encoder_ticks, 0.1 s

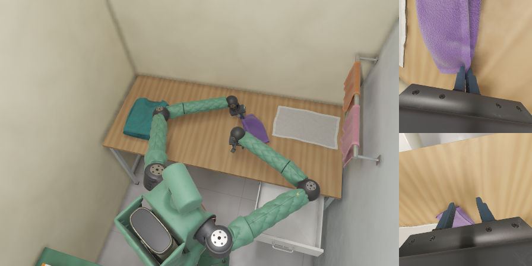R joints 86 19 -89 113 -101 88 -121, 636 134 981, 12 7 -99, -57 82 -1, 49. L joints 67 52 -74 90 79 -66 80, 898 331 858, 27 -26 -93, -65 66 -37, 5. Torso joints 668. Base. Camera -103 -501 2698, 31 44 -84, 72 -69 -10
3031,2266,1036,3331,897,3044,672,49,2813,2638,1209,3068,2951,1298,2959,5,668,0,0,2048

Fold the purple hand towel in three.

3031,2265,1036,3329,898,3043,667,49,2812,2637,1209,3067,2951,1299,2961,2,668,0,0,2048
